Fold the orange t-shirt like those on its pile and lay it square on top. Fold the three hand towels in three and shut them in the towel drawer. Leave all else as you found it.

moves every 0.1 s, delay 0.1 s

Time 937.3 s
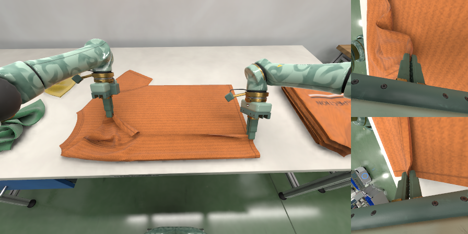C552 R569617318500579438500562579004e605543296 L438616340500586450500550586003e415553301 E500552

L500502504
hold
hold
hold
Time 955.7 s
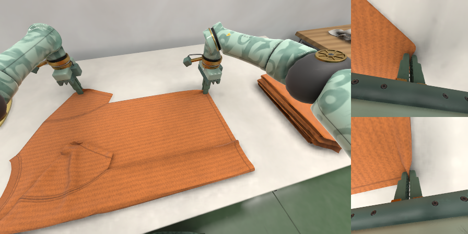C552 R534610370500600500478500597004e567544307 L399611368500600500478500598004e407552297 E500552

hold
hold
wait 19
R500497498501500500500 L500488497501500501500
R501492497502500501500 L500475495502500501500
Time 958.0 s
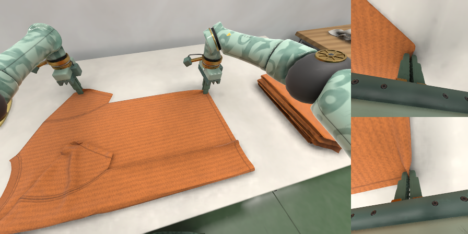C552 R534610370500600500478500597004e568544306 L400609368500600500478500598003e405552295 E500552

R501488496503500501500 L501469492503500500500
R502487495503500501500 L503469490503500500500
R501488494503500501500 L503469487502500500500e478488487
R501488494503500501500 L503470485502500500500e479486486
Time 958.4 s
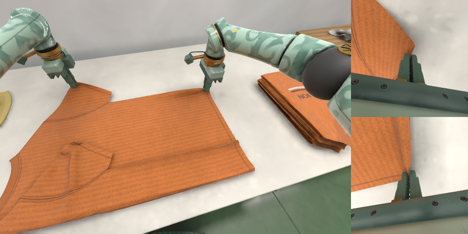C552 R535605368499600505477495597004e575540306 L400597364499600504478495597003e395548290 E500552

R502489493 L504471481502500500500
R503489491502501500500 L505471478502500500500
R502490490503501500500 L505473476501500500500
R503489490503500501500 L506473475501500500500
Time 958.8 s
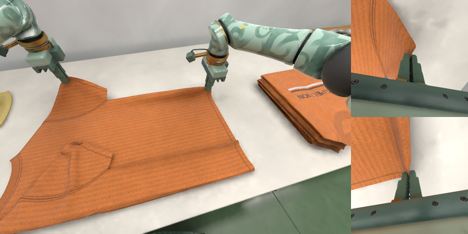C552 R535601365499600509478491597004e582538305 L402586356498600508478492597003e386544283 E500552

R503490488503500501500 L506475472502500500500
R503491487502500501500 L506476470502500501500
R503492487502500501500 L507479469502500501500
R503492487502500501500 L508481468
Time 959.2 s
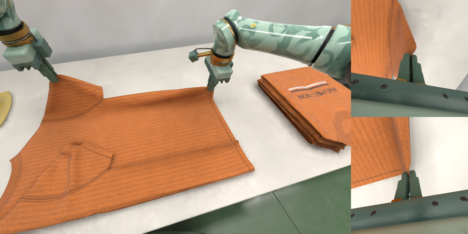C552 R537597360497599513478487597004e589536302 L405576344497599512478488597003e379540274 E500552

R503493487503500500500 L508483466501500500500
R503494487503500500500 L508485466502500500500
R503495486502500501500 L507488466502500500500
R504496486502500501500 L507491465501500500500
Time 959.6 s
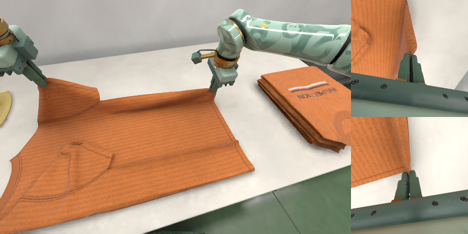C552 R538595355496598517478483596004e595534300 L409570331497599515478485596003e373537264 E500552

R504497487503500501500 L507493467501500500500
R503498488503500501500 L507496471501500500500
R501499493 L504498482501500500500
L502499493
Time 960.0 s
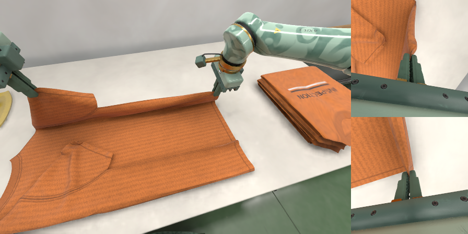C552 R539594351495598520478479595004e600534298 L411568320496598517478482596003e369536257 E500552

R500500500
hold
hold
hold
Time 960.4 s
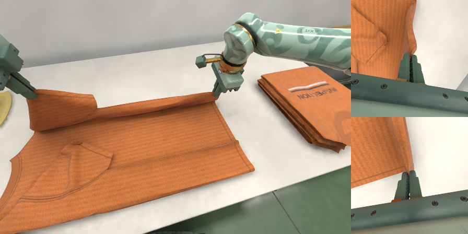C552 R539594350495598520478479595004e600534297 L411568319496599517478483596003e369536257 E500552

hold
R501500501 L500499502 B499500501
R502500502500501500500 L501499504 B498499503
R503499502 L502499507500501500500 B496498505
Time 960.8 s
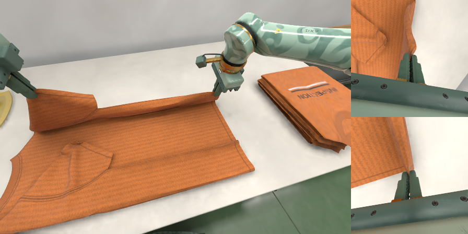C552 R539594351495598520479479595004e600534297 L411568320496599517478483596003e370536258 E500552

R504499503501502500500 L504499510 B494497506
R506499504 L504499512501502500500 B493496508
R507499506500502500500 L505499514501502500500 B491496510
R508500507500502500500 L505499516501502500500 B490495511
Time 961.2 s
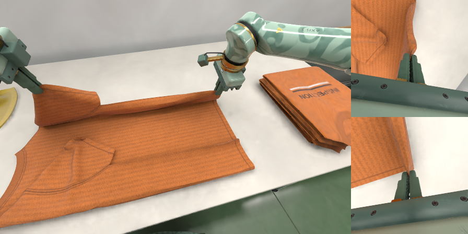C552 R541594353495598520481479596004e600534297 L413568325497599517481483597003e372536262 E500552

R508499507500503499500 L506499518501502500500 B489495513
R509499508501503500500 L508499520501503500500 B488494514
R509499509501503500500 L508500523500503500500 B486494515
R511499509501503500500 L508499523500503500500 B486493516
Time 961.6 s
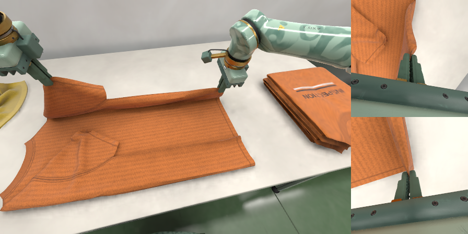C552 R545594357497598521485479597004e601534297 L416568334498599517485483597003e376536270 E500552

R511499509500504500500 L509499523501503500500 B485493516
R511500510500504500500 L510499524501503500500 B485493517
R511500509500503500500 L510499524501503500500 B485493517
R512499509501503500500 L509499525501503500500 B485493517
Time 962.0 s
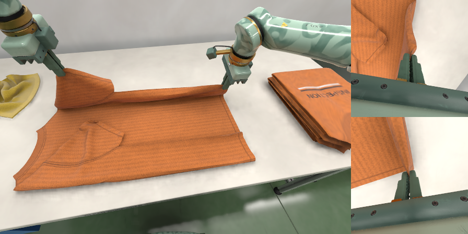C552 R550594361498598520490479597004e601534297 L420568345498599517489483598003e383537279 E500552

R512499508501503500500 L510499523501504500500 B485493516
R511499508500503500500 L510499522 B486493516
R511500508500503500500 L511499521501503500500 B486493516
R510500508500503500500 L510499520501503500500 B487494515
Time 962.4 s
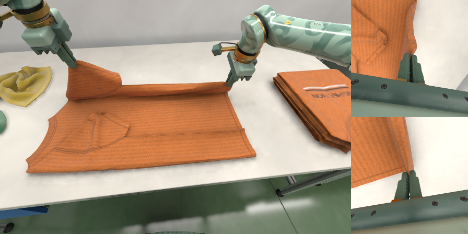C552 R555594365498598521494479598004e601535297 L424568355499599517494483598003e390537286 E500552

R510499506501503500500 L509499518501503500500 B488494513
R508499506501503499500 L508499517501502500500 B489495512
R508499505 L508499514501502501500 B491496511
R506499504500502500500 L506499512 B492496509
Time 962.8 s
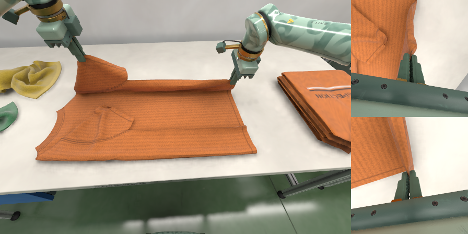C552 R558594367500598521497479598004e600535297 L427568362500599517498483598003e396537292 E500552

R505499503 L505499510500501500500 B494497507
R505500502 L505499507 B495498506
R503500502500501500500 L502499504501501500500 B496498504
L500500502
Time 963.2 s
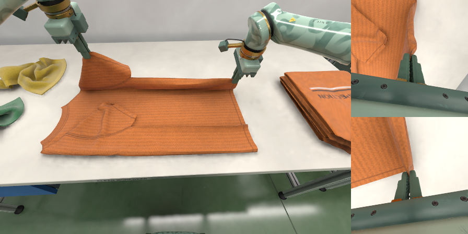C552 R560594369500598521499479598004e601535297 L429568366500599517499483599003e400537294 E500552

L501499500
hold
hold
hold
